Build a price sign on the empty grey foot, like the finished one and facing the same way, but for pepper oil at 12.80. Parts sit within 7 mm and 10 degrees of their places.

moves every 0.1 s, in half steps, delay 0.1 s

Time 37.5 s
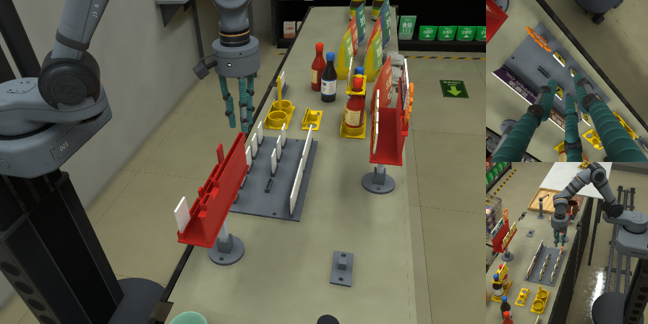C537 R492623454499600500404499529032e450514440

R526564576
R523562573
R521552559
R512528530
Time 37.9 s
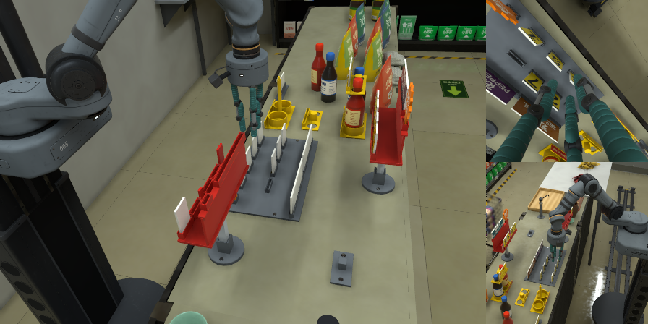C537 R497638471499600500404499528032e459524453

R504508506
hold
R499498497501500498500
hold
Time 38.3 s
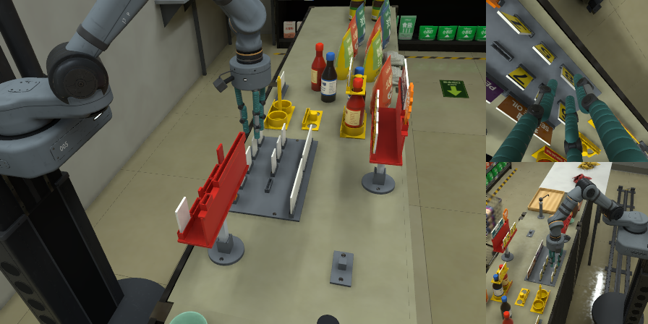C537 R497639472500600500404500529032e459524453

hold
R500520500
R500538500
R499546502
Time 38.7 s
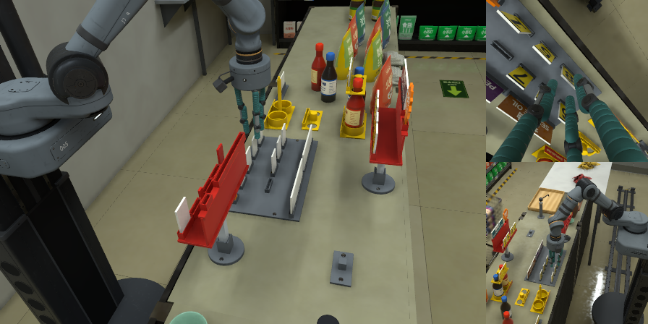C537 R497642472500600500404500528033e461526454

R499542502
R500526500
hold
R500500500
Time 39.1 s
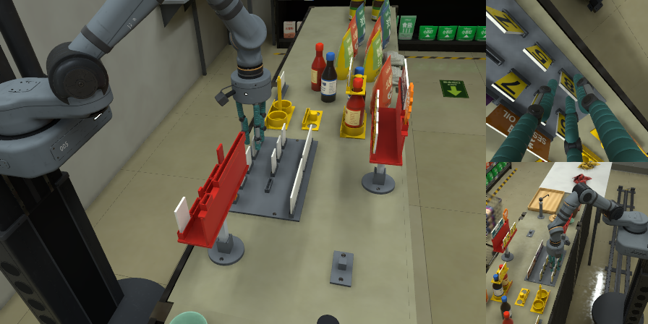C537 R497649472500600500404500528033e464530456

R500500500500500500468
hold
hold
hold
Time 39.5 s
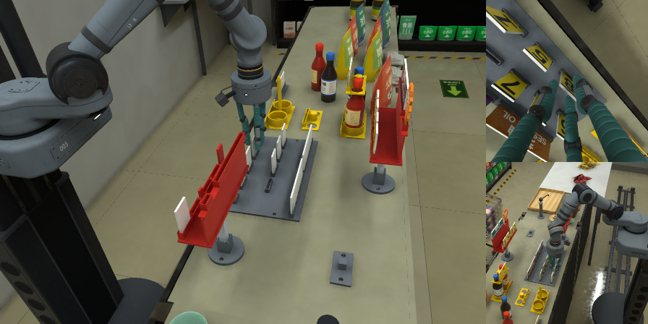C537 R497649472500600500404500529023e464530456

hold
hold
hold
hold
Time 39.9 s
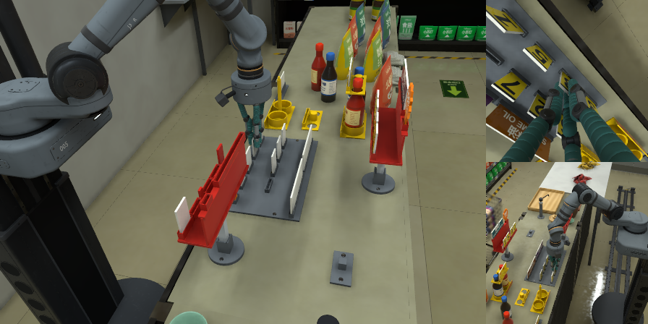C537 R497649472500600500404500528009e464530456

hold
hold
R498476499
R493450497
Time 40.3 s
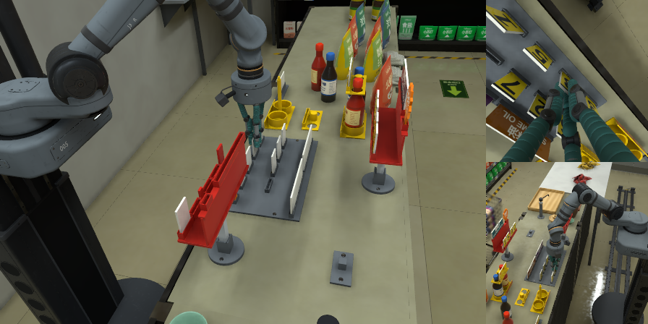C537 R497647472500600500404500528008e463529455

R471438486
R449438472
R438440453
R435446436
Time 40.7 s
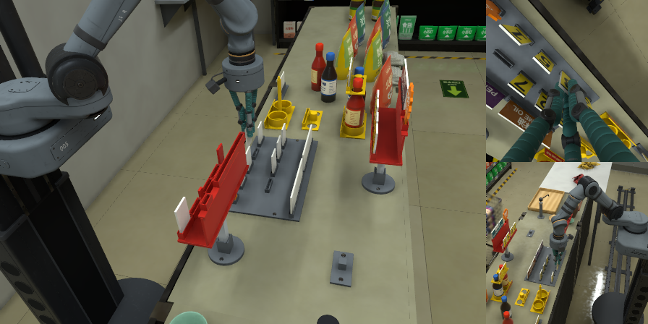C537 R490635468501600500404501528008e452517448

R438452424
R444454418
R450456414
R454456410
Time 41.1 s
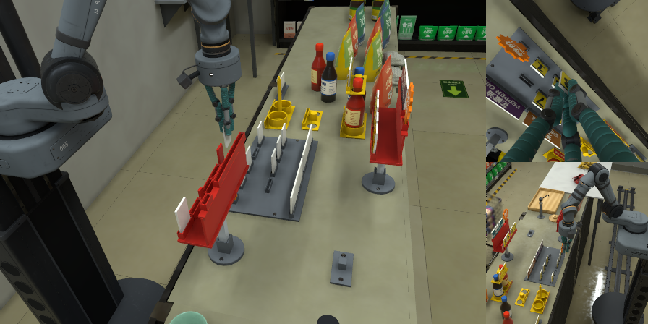C537 R478625452501600501404501528008e438507434

R460458408
R463460405
R466460404
R468462403499502502500
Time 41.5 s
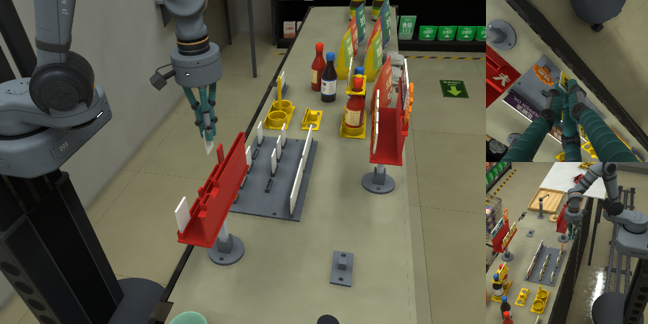C537 R468614430501600501404500528008e424503420

R474462401
R477464399
R480464398
R484466397
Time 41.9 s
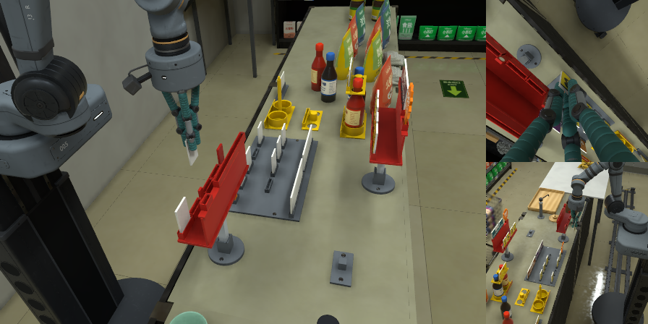C537 R464607411500600501404500529008e413501410

R489468397
R496472396
R509482407
R521492424
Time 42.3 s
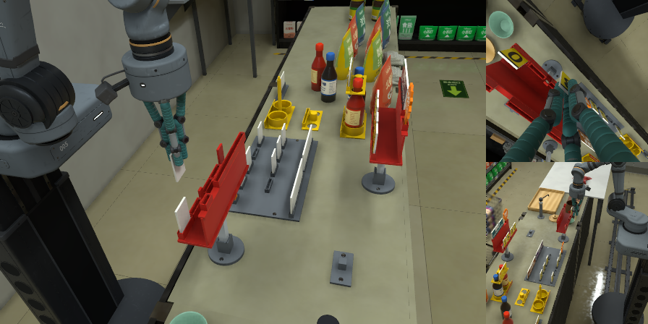C537 R462601389500600501404500529008e411502401

R535504450
R539512474
R527512490
hold
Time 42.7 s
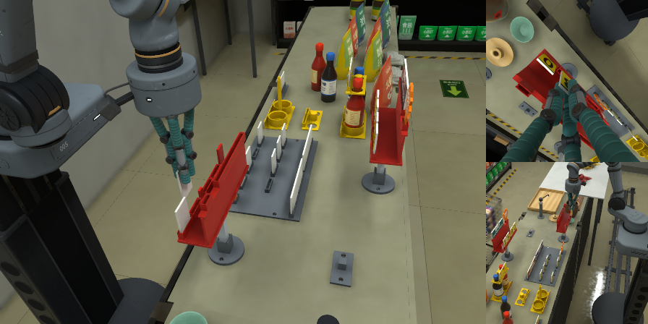C537 R469602379499600500404499529008e419504397

hold
hold
R500514500
R500528500
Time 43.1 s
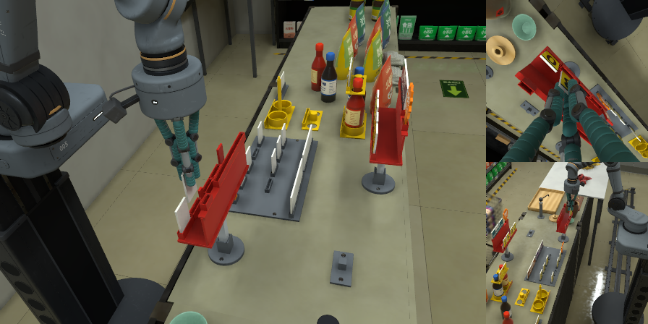C537 R469602379500600500404500529008e419504397

R500530500
R497524501
R497518501501500498500
R500516500
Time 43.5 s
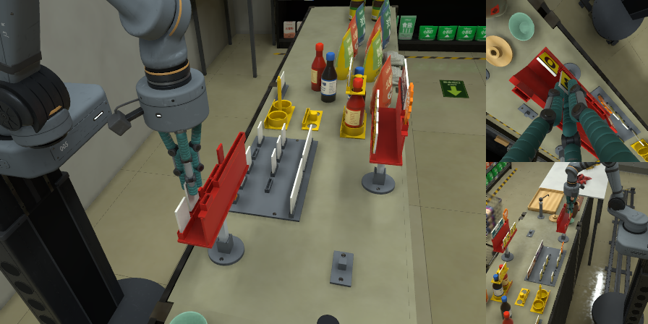C537 R469609380500600500404500529008e421505397

R503516499
R502516501
R502510501
hold
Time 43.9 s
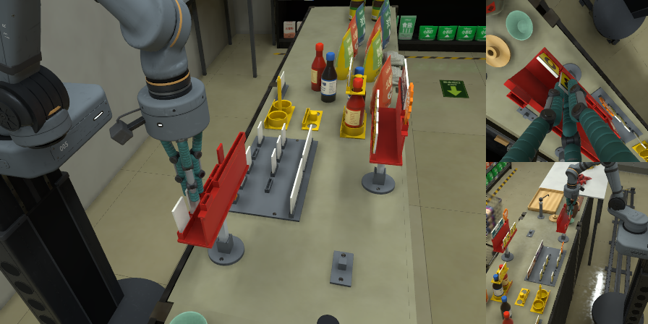C537 R469612380500600500404500529008e423506396

hold
hold
hold
R500500500500500500524
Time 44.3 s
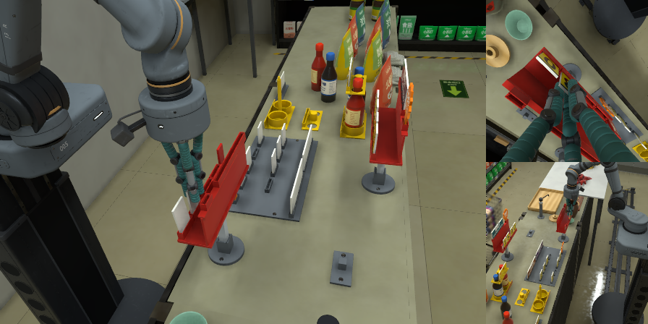C537 R469612379500600500404500529008e423506396

hold
hold
hold
hold
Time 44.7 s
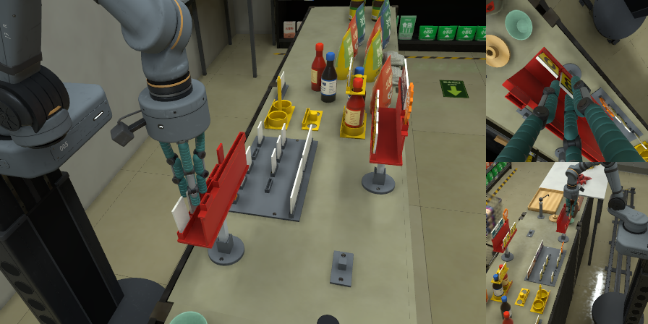C537 R469612379500600500404500529033e423506396

hold
R500490500
R500468500
R502450510
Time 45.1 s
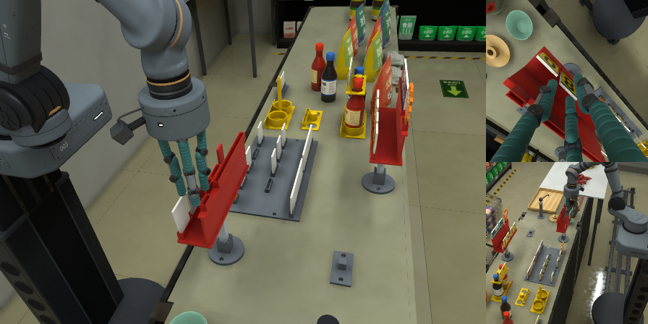C537 R469607380501600500404501529033e421505396

R508446535
R515452562
R522468588
R526486603
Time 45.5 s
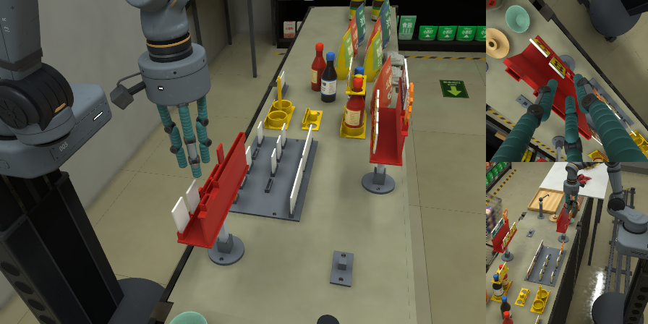C537 R472599391501600500404501529032e418503403

R527500606
R531512603
R534524600
R538532598
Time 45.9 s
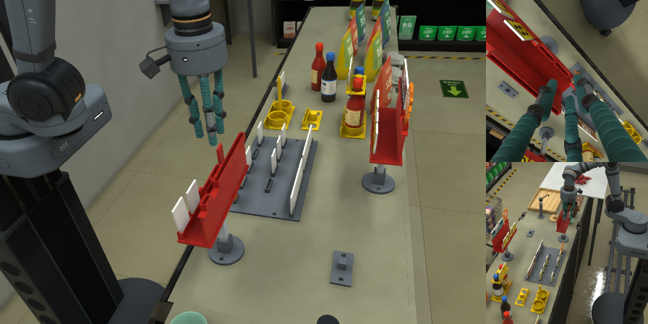C537 R479602417500600500404500529033e424503413

R540538594
R541544590
R546550586500500500500
R550554581
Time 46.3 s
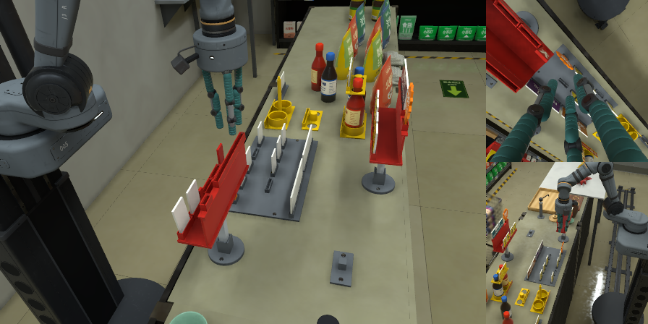C537 R489612436499600499404499529033e438507424

R554558578501498498500
R553558574
R555560570
R558562569
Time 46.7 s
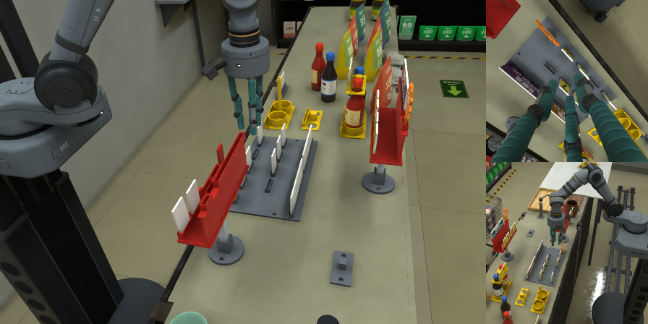C537 R500624452499600500404499529032e452516436

R561562567
R561560562
R559558559
R547546545
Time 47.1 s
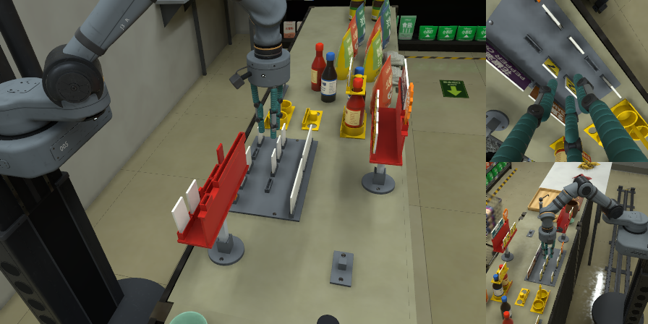C537 R512637466499600500404499529033e465530448

R527524522
hold
R503498495
hold
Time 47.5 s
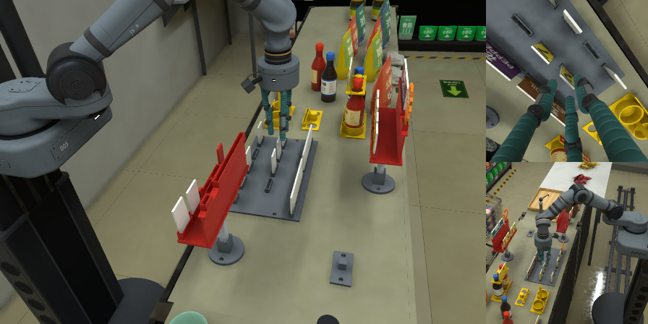C537 R514639467500600500404500529033e468533450

R503508499
R501524498
R499538497
R498544499
